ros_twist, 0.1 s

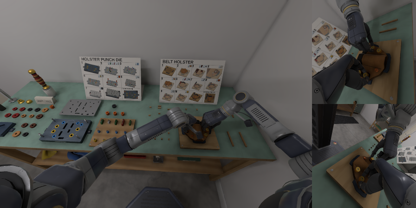R 467 -274 46, 0 0 -100, -23 97 0, 5, tips 15 32 124, 15 62 125, 7 43 74, -10 40 66, -21 39 59. L 454 -157 51, 0 0 -100, -70 71 0, 3, tips 15 -34 123, 16 -61 124, 6 -43 70, -9 -40 63, -21 -39 57. Base. Head 3 48. Camera 114 2 639, 67 4 -75, 5 -100 0

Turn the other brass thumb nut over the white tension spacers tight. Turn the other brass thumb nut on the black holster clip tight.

right_twist: {linear: {x: 0.000, y: 0.000, z: 0.000}, angular: {x: -0.04, y: 0.00, z: -1.90}}
right_gripper: {position: 0.000}
right_thumb: {thumb_x: 0.001, thumb_y: 0.020, thumb_z: -0.004}
right_index: {index_x: 0.005, index_y: -0.017, index_z: -0.005}
right_middle: {middle_x: 0.000, middle_y: 0.000, middle_z: 0.000}
right_ring: {ring_x: 0.000, ring_y: 0.000, ring_z: 0.000}
right_little: {little_x: 0.000, little_y: 0.000, little_z: 0.000}
left_twist: {linear: {x: -0.005, y: -0.005, z: 0.001}, angular: {x: -0.02, y: 0.00, z: -1.89}}
left_gripper: {position: 0.000}
left_thumb: {thumb_x: 0.000, thumb_y: 0.000, thumb_z: 0.000}
left_index: {index_x: 0.000, index_y: 0.000, index_z: 0.000}
left_middle: {middle_x: 0.000, middle_y: 0.000, middle_z: -0.011}
left_ring: {ring_x: 0.000, ring_y: -0.003, ring_z: -0.010}
left_little: {little_x: 0.000, little_y: 0.000, little_z: 0.000}
cmd_vel: {linear: {x: 0.000, y: 0.000}, angular: {z: 0.00}}
head: {pan: 0.00, tilt: 0.00}
